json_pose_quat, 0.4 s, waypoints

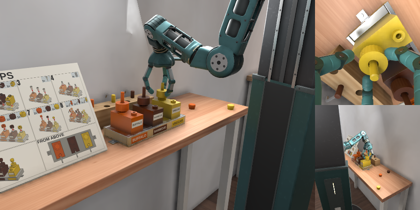R 172 -334 121, 0 1 -100, 76 66 0, 52, tips 0 -32 152, 33 19 153, -27 16 152. Base. Camera 705 587 397, -47 -83 -30, -88 48 4
{"arm": {"position": [0.172, -0.334, 0.121], "rotation": [0.001, -0.415, -0.910, -0.003], "gripper": 0.052, "thumb": [0.000, -0.032, 0.152], "index": [0.033, 0.019, 0.153], "middle": [-0.027, 0.016, 0.152]}, "base": [0.000, 0.000, 0.000]}

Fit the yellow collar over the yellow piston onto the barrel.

{"arm": {"position": [0.182, -0.353, 0.122], "rotation": [-0.002, -0.300, -0.954, -0.004], "gripper": 0.106, "thumb": [0.000, -0.061, 0.152], "index": [0.062, 0.036, 0.150], "middle": [-0.053, 0.031, 0.152]}}
